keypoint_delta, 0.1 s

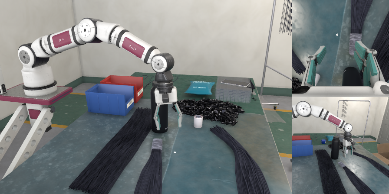R 77 459 869, 8 99 -13, -99 9 8, 72. Camera 575, -1 36 93, 100 3 0

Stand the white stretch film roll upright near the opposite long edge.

R536463512527483488530505480
